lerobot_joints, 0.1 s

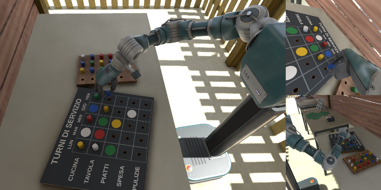R joints 46 41 -44 103 42 -76 30, 595 -142 79, 0 0 -100, 97 23 0, 12, tips 15 34 123, 23 62 125, 6 61 125, -10 42 56, -22 42 51. Torso joints 657. Base. Camera 574 315 715, -16 -55 -82, -98 18 7
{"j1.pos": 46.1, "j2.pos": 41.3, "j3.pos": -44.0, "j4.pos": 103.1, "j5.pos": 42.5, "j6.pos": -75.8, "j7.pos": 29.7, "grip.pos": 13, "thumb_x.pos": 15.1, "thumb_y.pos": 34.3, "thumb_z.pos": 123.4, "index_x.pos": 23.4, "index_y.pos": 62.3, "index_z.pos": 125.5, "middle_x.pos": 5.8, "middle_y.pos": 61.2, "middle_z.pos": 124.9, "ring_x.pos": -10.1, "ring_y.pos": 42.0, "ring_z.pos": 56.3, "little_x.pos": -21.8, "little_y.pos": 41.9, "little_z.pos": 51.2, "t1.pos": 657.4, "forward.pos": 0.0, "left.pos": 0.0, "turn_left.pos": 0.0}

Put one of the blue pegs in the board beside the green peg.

{"j1.pos": 45.4, "j2.pos": 40.9, "j3.pos": -44.4, "j4.pos": 102.4, "j5.pos": 41.8, "j6.pos": -74.8, "j7.pos": 29.6, "grip.pos": 0, "thumb_x.pos": 16.3, "thumb_y.pos": 47.1, "thumb_z.pos": 119.4, "index_x.pos": 22.2, "index_y.pos": 54.6, "index_z.pos": 123.2, "middle_x.pos": 5.4, "middle_y.pos": 55.6, "middle_z.pos": 122.6, "ring_x.pos": -10.5, "ring_y.pos": 41.4, "ring_z.pos": 56.8, "little_x.pos": -21.4, "little_y.pos": 41.9, "little_z.pos": 51.2, "t1.pos": 657.5, "forward.pos": 0.0, "left.pos": 0.0, "turn_left.pos": 0.0}
